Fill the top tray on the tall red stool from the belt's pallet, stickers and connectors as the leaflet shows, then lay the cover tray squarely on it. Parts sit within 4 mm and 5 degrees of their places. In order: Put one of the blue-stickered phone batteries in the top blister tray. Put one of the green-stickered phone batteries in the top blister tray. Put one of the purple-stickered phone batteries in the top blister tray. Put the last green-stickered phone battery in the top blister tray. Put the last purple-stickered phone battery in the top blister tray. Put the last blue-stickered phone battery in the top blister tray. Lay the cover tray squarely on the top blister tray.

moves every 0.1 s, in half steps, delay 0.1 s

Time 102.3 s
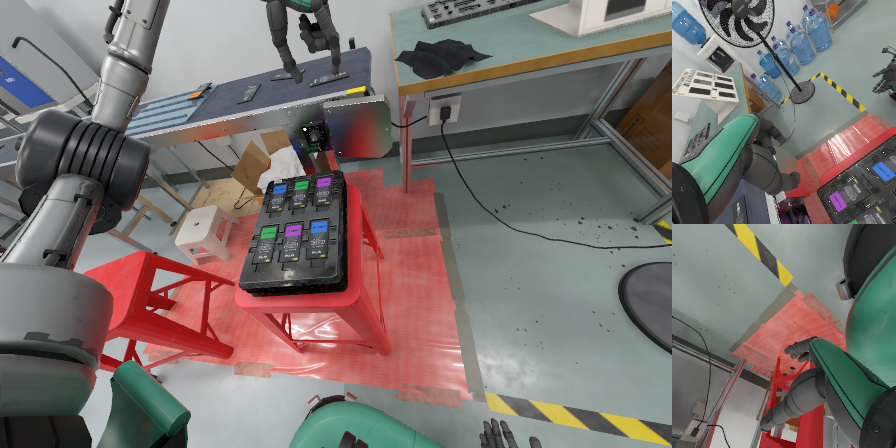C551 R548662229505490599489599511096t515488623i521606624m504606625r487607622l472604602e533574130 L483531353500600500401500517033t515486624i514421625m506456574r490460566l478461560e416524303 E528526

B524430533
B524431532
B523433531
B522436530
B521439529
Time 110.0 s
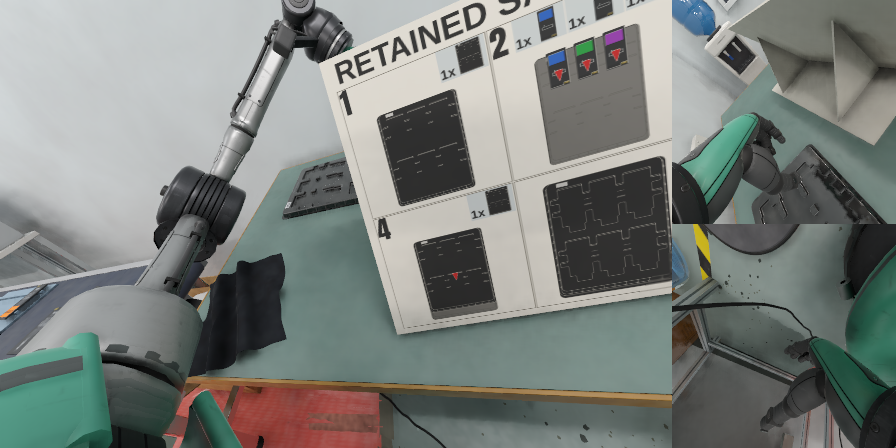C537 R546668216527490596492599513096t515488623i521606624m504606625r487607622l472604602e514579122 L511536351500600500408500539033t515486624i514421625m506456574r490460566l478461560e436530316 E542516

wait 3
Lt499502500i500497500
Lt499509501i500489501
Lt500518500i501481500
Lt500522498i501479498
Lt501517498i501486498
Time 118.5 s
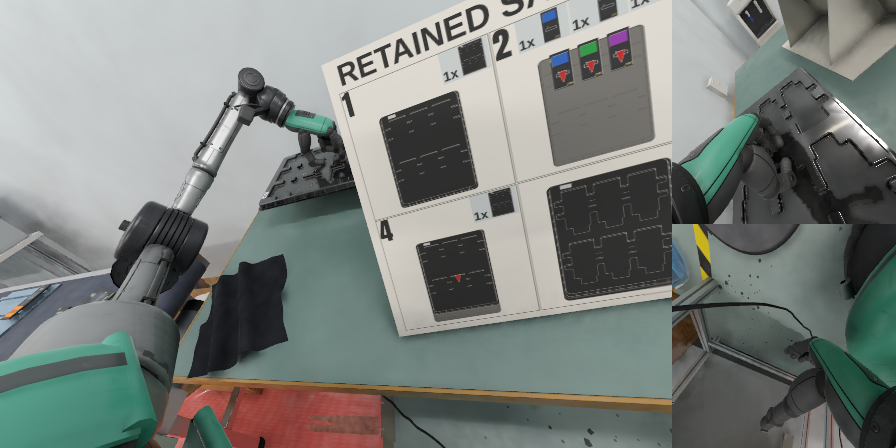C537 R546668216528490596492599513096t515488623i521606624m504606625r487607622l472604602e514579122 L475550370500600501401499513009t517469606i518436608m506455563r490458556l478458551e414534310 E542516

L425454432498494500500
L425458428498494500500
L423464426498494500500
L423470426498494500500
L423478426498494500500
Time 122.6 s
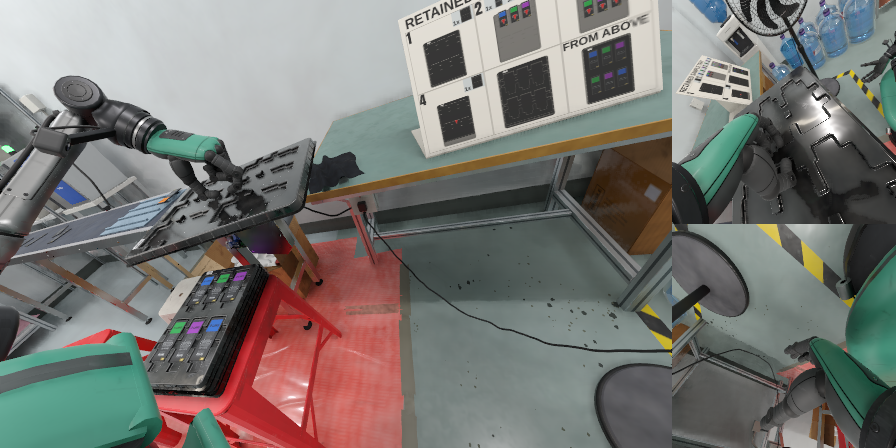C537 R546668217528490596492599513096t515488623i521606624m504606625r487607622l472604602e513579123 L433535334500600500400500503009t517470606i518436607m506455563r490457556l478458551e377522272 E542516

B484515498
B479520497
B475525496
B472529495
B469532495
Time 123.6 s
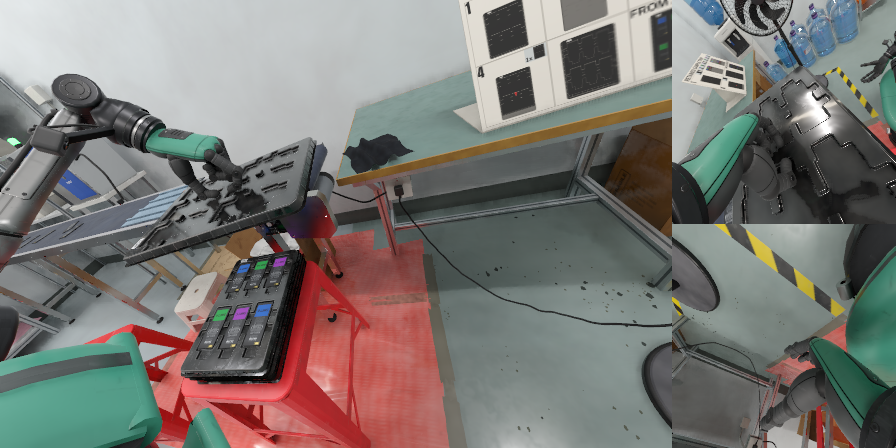C537 R547668216528490596492599513096t515488623i521606624m504606625r487607622l472604602e517579122 L434535334500600500400500503009t517470606i518436607m506455563r490457556l478458551e381522271 E542516

B457542494
B457541494
B458540495
B459539495
B461537495
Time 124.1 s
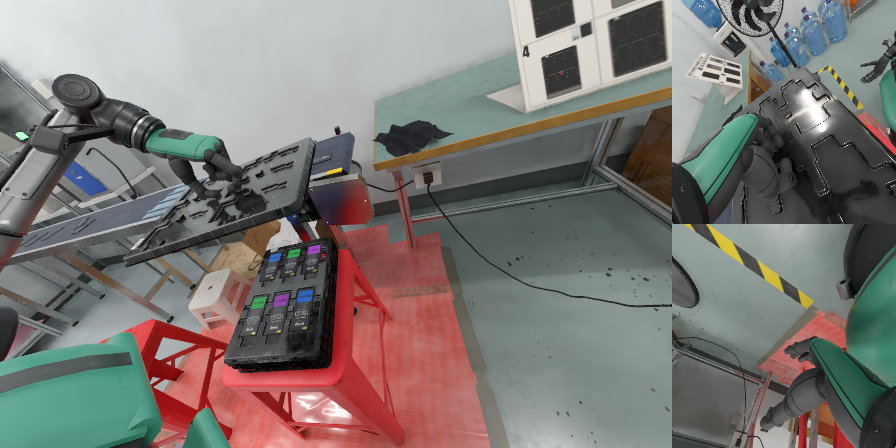C537 R547668216528490596492599513096t515488623i521606624m504606625r487607622l472604602e517579122 L434535334500600500400500503009t517470606i518436607m506455563r490457556l478458551e381522271 E542516

B465534495
L502498500 B468531495
B472528496
B476524497
B481519498
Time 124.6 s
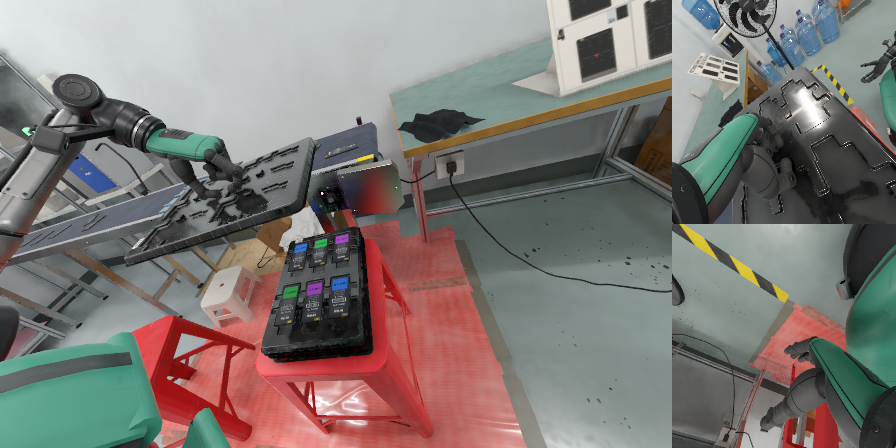C537 R547667216528490596492599513096t515488623i521606624m504606625r487607622l472604602e516579122 L434535334500600500400500503009t517470606i518436607m506455563r490457556l478458551e380522271 E542516

B485514498
B490509498
B495504499
hold
hold
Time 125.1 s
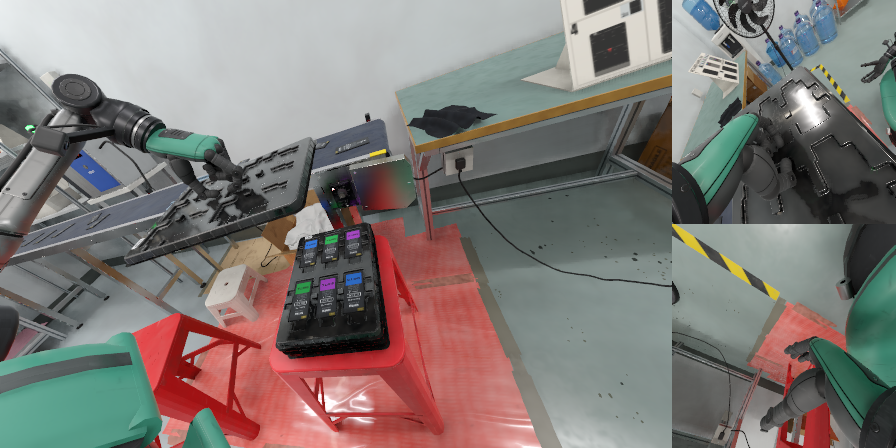C537 R547667216528490596492599513096t515488623i521606624m504606625r487607622l472604602e514579122 L434535334500600500400500502009t517470607i518436607m506455563r490457556l478458551e378522271 E542516

hold
hold
L501516490
L501534480500502500500
L502552468500506500500
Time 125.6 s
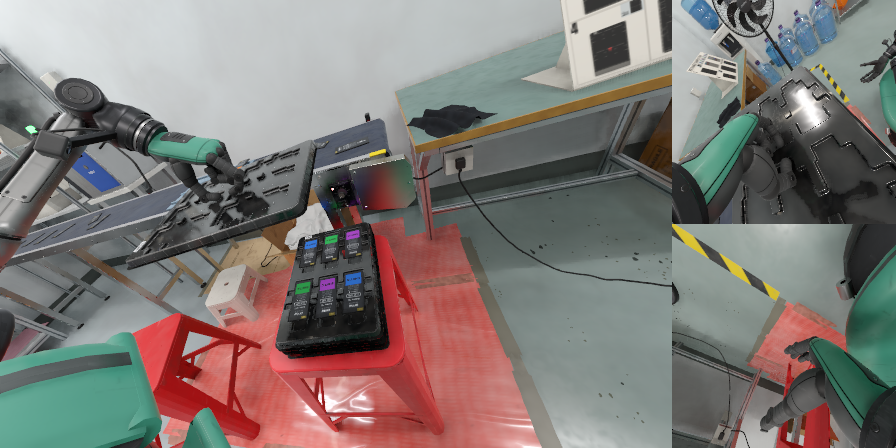C537 R547668216528490596492599513096t515488623i521606624m504606625r487607622l472604602e514579122 L434537332500600500400500503009t517470607i518436607m506455563r490457556l478458551e377522269 E542516

L503566462500512500500
L505576458500516500500
L507580456500520500500
L509580459500524500500
L511578463500528500500
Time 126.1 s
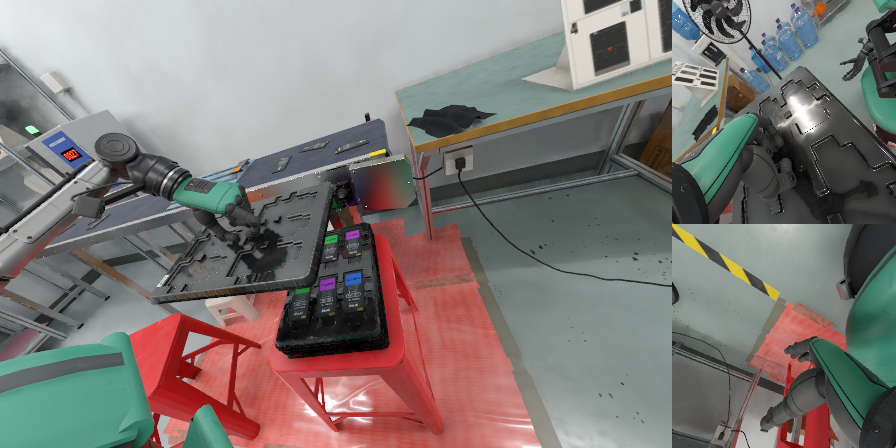C537 R547668216528490596492599513096t515488623i521606624m504606625r487607622l472604602e514579122 L434556322500600500401500516009t517470607i518436607m506455563r490457556l478458551e374522258 E542516

L514576469500532500500
L516574475500536500500
L519568483500540500500
L521564492500544500500
L522558500500548500500
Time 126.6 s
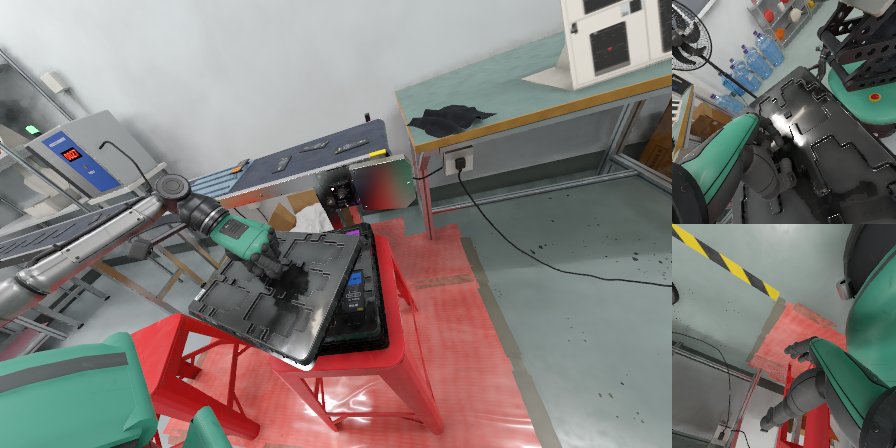C537 R547668216528490596492599513096t515488623i521606624m504606625r487607622l472604602e514579122 L438575316500600500412500547009t517470607i518436607m506455563r490457556l478458551e374524259 E542516

L524552506498548500500
L523544512500550500500
L525538518500550500500
L526532524500552500500
L526528530500552500500
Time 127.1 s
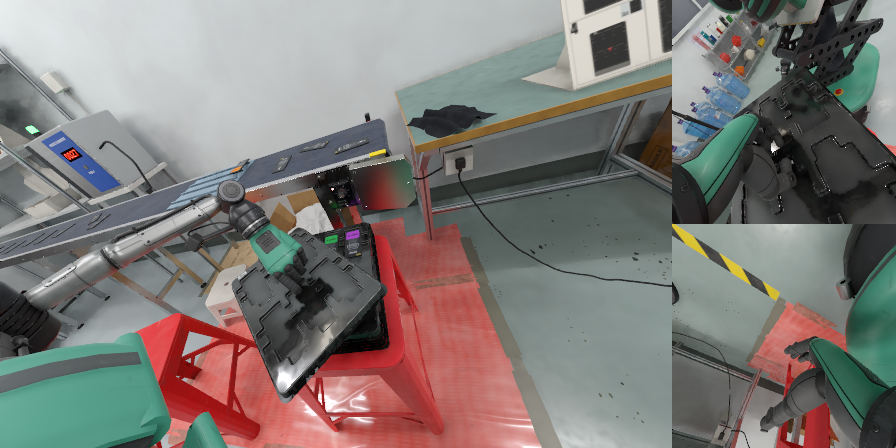C537 R547668216528490596492599513096t515488623i521606624m504606625r487607622l472604602e514579122 L445588318500600500441500581009t517470607i518436607m506455563r490457556l478458551e380527276 E542516

L526522534500552500500
L527518536500550500500
L525514536500548500500
L523510536502544500500
L520504532502536500500
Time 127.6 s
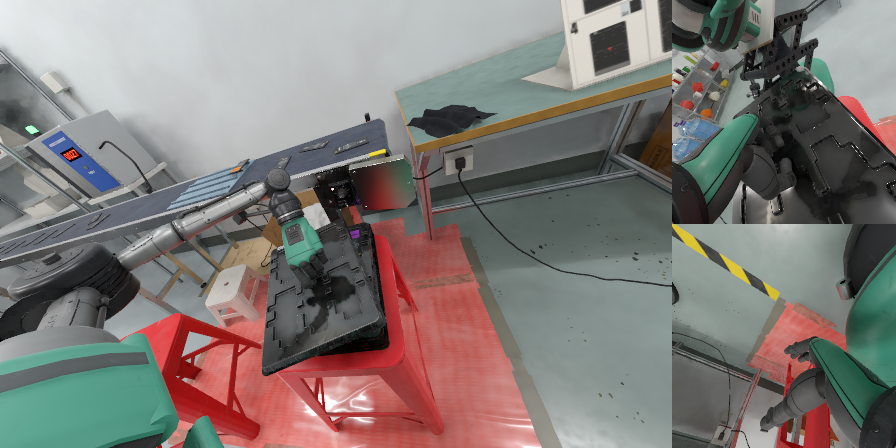C537 R547668216528490596492599513096t515488623i521606624m504606625r487607622l472604602e514579122 L452593327500600499483501599009t517470607i518436607m506455563r490457556l478458551e392533294 E542516

L514502527500530502500
L510502521500522502500
L509500515502514500500
L503500508502508500500
L502498502
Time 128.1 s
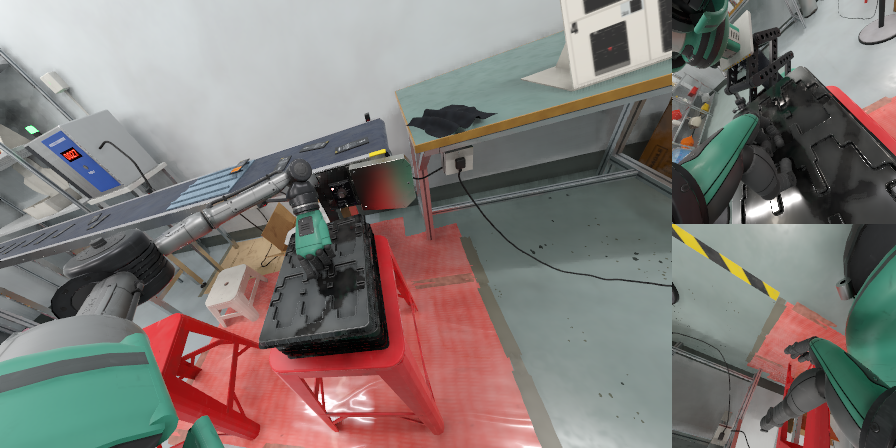C537 R547668216528490596492599513096t515488623i521606624m504606625r487607622l472604602e514579122 L456594333500600500504500600009t517470607i518436607m506455563r490457556l478458551e401536301 E542516

hold
hold
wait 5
L500498498
L500496498
hold
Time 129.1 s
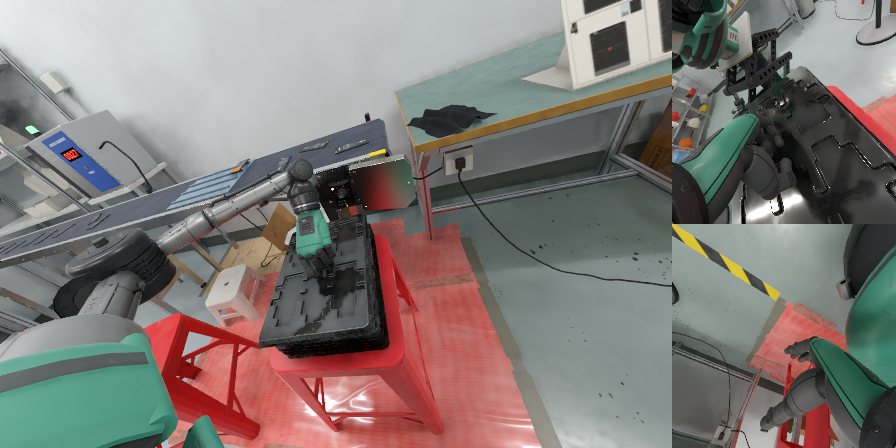C537 R547668216528490596492599513096t515488623i521606624m504606625r487607622l472604602e514579122 L456594333500600500505500600009t517470607i518436607m506455563r490457556l478458551e402536302 E542516

hold
hold
L500508506
L501516510502500502500
L501518512
L501518512504500504500e509498509
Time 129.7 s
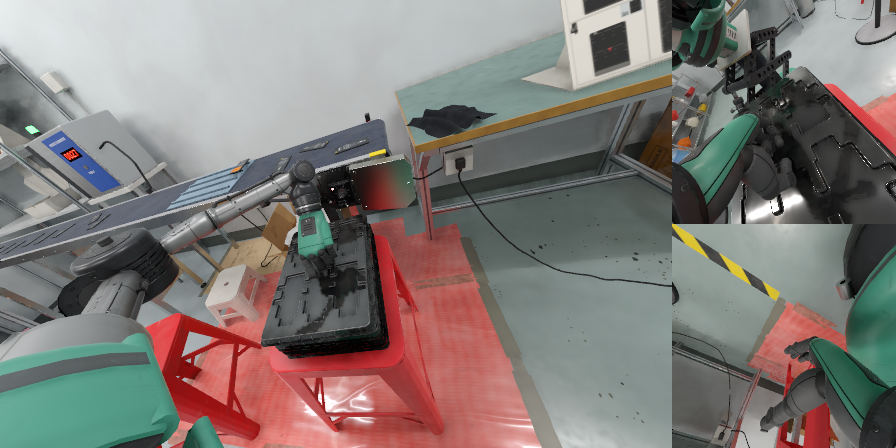C537 R547668216528490596492599513096t515488623i521606624m504606625r487607622l472604602e514579122 L456596334499600501505499600009t517470607i518436607m506455563r490457556l478458551e402537302 E542516

L501518512
L501518510504500504500
L500520506
L500520504502500502500
L500520502
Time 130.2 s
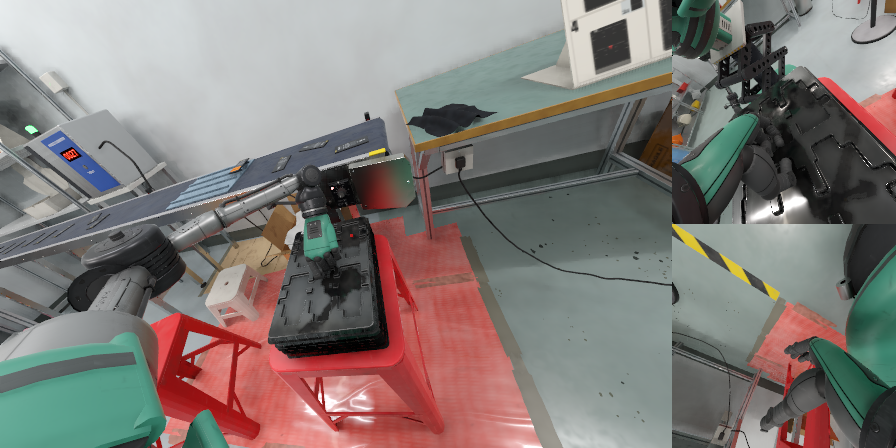C537 R547667216527490596492599513096t515488623i521606624m504606625r487607622l472604602e514579121 L456601337496600503505497600009t517470607i518436607m506455563r490457556l478458551e405537304 E542516

L500516500
L500508500
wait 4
L500500500t501495498i501504498
L500498500t500499500i500501500
L500496500t500501500i500499500
Lt500502500i500498500
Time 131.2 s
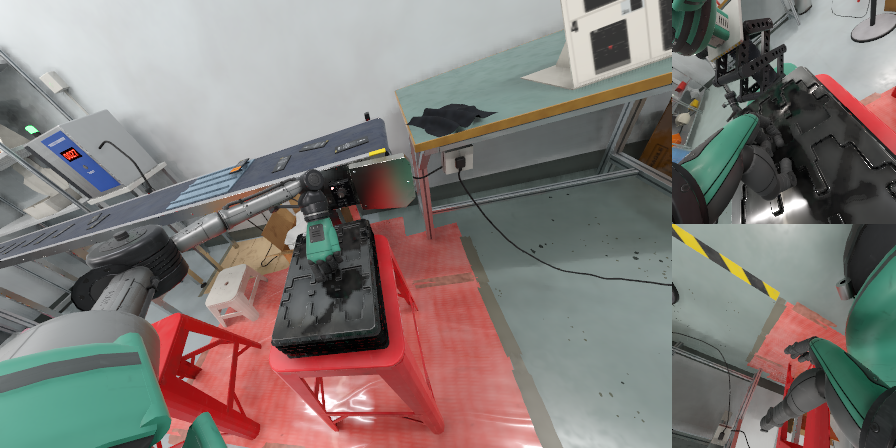C537 R546667216527490596492599513096t515488623i521606624m504606625r487607622l472604602e514579122 L456603337496600503505497600009t518470606i518436607m506455563r490457556l478458551e405538304 E542516

L500494500t500503501i500497500
L500494500t499504500m500500501r500500501
L500492500i499498500m500501505r500501502l500500503
L500486500500498500500m500502507r500502506l501502505
L500470500500496500500m500501507r500501504l500501503
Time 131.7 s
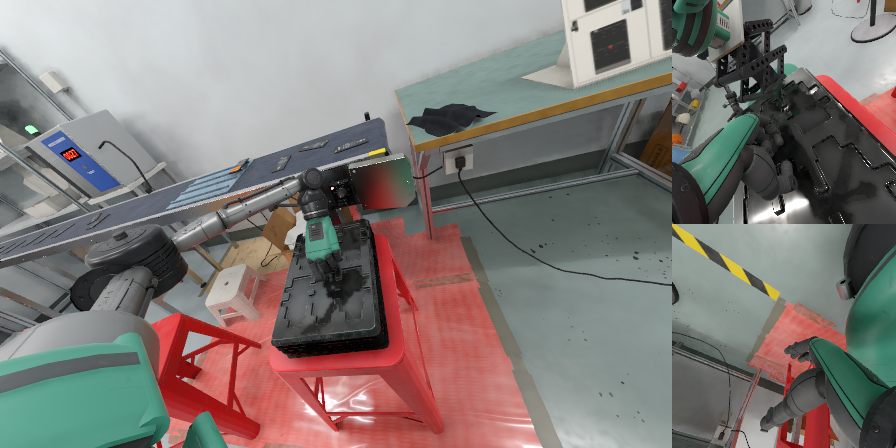C537 R547667216527490596492599513096t515488623i521606624m504606625r487607622l472604602e514579121 L456602337496600503505497600015t517474606i518432607m506456564r490457557l478458552e405537304 E542516

L500454498500492500500m500500506r500501506l500502504
L494436494500478500500r500501505l500501504
L489424491500464500500i500500501m500500503l501501503
L483420487500454500500
L479422482498450500500r500500501l501500501
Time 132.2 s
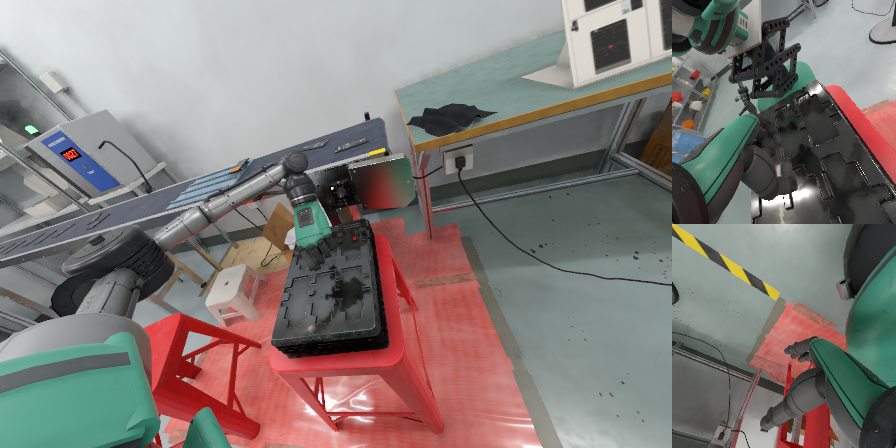C537 R547667216527490596492599513096t515488623i521606624m504606625r487607622l472604602e514579121 L455588336496600503490496599015t517475606i517432607m506457573r490460565l478461559e401534301 E542516

L477424480498450500500l500500501
L479426480500454500500
L481436483500464500500
L485450487498476500500
L492474493
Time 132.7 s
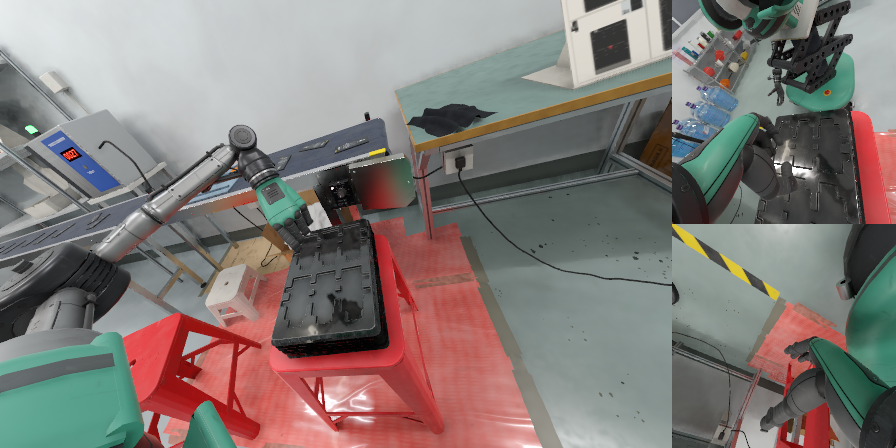C537 R547667216527490596492599513096t515488623i521606624m504606625r487607622l472604602e514579122 L449569331495600502451496587015t517475606i517432608m506457574r490460566l479461560e390530292 E542516

L498490498
L500500500500500500500
hold
hold
hold
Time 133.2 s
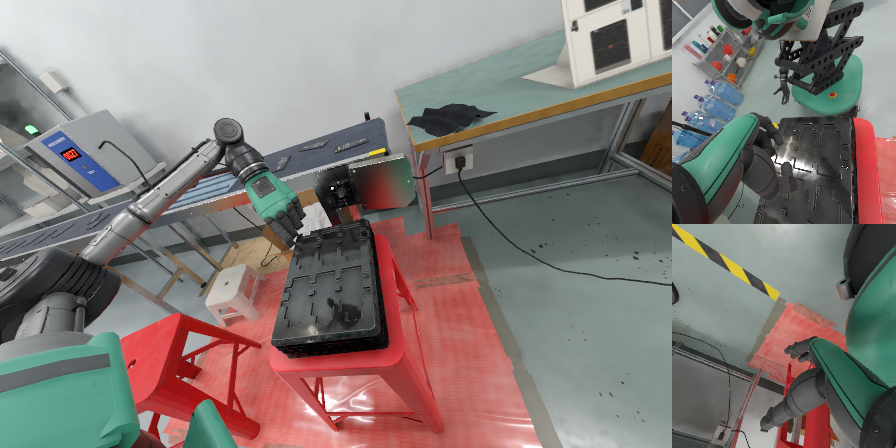C537 R547667216527490596492599513096t515488623i521606624m504606625r487607622l472604602e514579122 L448566330495600500446497584015t517475606i517432608m506457574r490460566l479461560e389530290 E542516

hold
hold
hold
hold
hold
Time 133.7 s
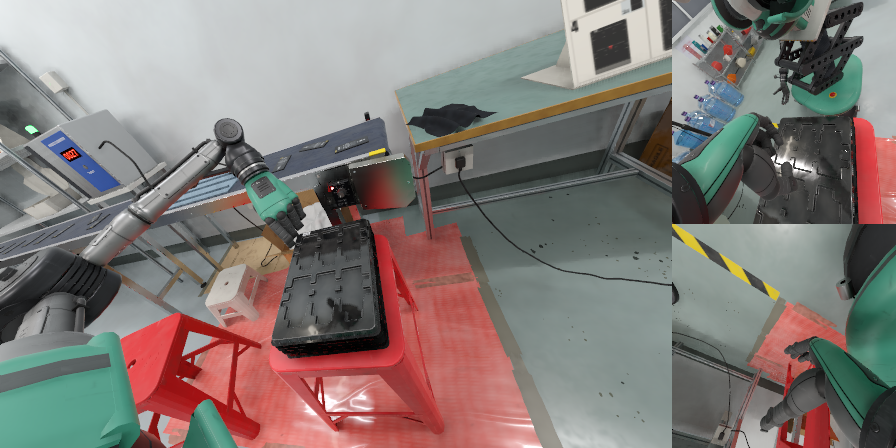C537 R547667216527490596492599513096t515488623i521606624m504606625r487607622l472604602e514579122 L448566330495600500446497584015t517475606i517432608m506457574r490460566l479461560e389530290 E542516

done
